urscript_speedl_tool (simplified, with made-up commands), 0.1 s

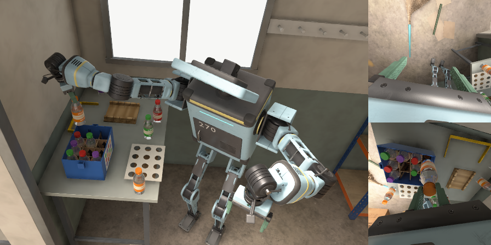R -473 907 1157, 19 98 8, -37 0 93, 30. L 266 878 523, 0 100 0, -85 0 52, 110. Base. Camera 1255, 5 66 75, 100 -7 0

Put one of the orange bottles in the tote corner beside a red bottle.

right: speedl(in_tool([0.028, -0.002, 0.113, 0.00, 0.00, 0.00]), a=5)
right: rq_move(204)
left: speedl(in_tool([0.000, 0.000, 0.000, 0.00, 0.00, 0.00]), a=5)
left: rq_move(0)
set_base([0.000, 0.000, 0.00])
